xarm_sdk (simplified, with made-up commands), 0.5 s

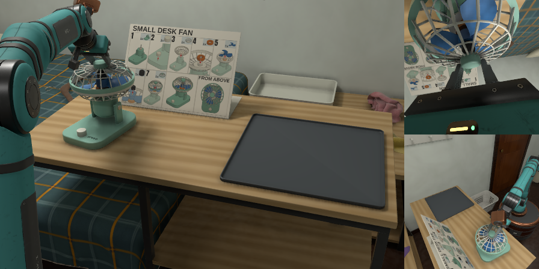R 838 427 1014, 64 24 -73, -35 94 0, 41. Base. Camera -206 -525 1506, 76 43 -49, 48 -88 -2
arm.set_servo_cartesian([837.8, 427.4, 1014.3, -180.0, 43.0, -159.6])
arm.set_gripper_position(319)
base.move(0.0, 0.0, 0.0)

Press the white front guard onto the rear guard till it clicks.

arm.set_servo_cartesian([837.8, 427.2, 1017.2, -179.9, 42.6, -159.6])
arm.set_gripper_position(242)
base.move(0.2, 0.1, 0.0)
